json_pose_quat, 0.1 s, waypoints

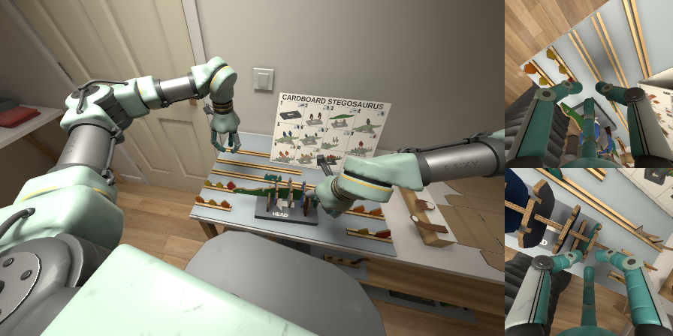R 426 -76 138, 37 7 -93, 16 -99 -1, 23, tips 0 -20 146, 17 10 146, -17 10 146. L 504 272 177, 0 0 -100, 99 15 0, 24, tips 0 20 147, 17 -10 146, -17 -10 147. Base. Camera 100 29 586, 62 23 -75, 35 -94 0
{"right": {"position": [0.426, -0.076, 0.138], "rotation": [0.021, -0.978, -0.077, -0.191], "gripper": 0.023, "thumb": [0.000, -0.020, 0.146], "index": [0.017, 0.010, 0.146], "middle": [-0.017, 0.010, 0.146]}, "left": {"position": [0.504, 0.272, 0.177], "rotation": [0.001, 0.653, 0.758, 0.000], "gripper": 0.024, "thumb": [0.000, 0.020, 0.147], "index": [0.017, -0.010, 0.146], "middle": [-0.017, -0.010, 0.147]}, "base": [0.000, 0.000, 0.000]}

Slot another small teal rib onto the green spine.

{"right": {"position": [0.430, -0.084, 0.149], "rotation": [0.022, -0.978, -0.081, -0.190], "thumb": [0.000, -0.020, 0.147]}, "left": {"position": [0.505, 0.272, 0.177], "gripper": 0.023, "thumb": [0.000, 0.020, 0.146], "middle": [-0.016, -0.010, 0.146]}}
